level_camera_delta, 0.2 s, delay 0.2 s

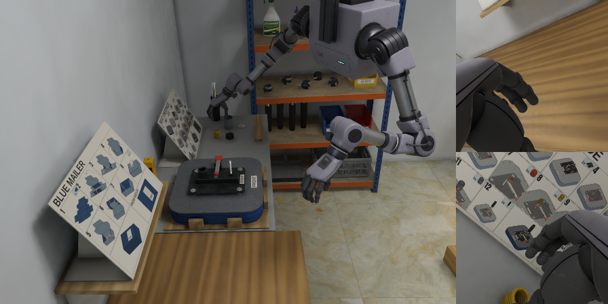R -123 992 1978, 0 100 -1, -100 0 -5, 56, tips 15 12 124, 24 82 125, 5 84 125, -11 40 66, -27 38 60. L 230 821 1053, 0 100 0, 89 0 45, 60, tips 15 -9 125, 24 -85 126, 5 -85 125, -14 -85 122, -36 -85 110. Base. Camera 1143, -4 52 85, 100 7 0

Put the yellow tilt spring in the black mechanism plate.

R480551539501509500495t500500500i500499499m500497500r500500501l500500501 L500500500500500500499t500500500i500500500m500500500r500500500l500500500
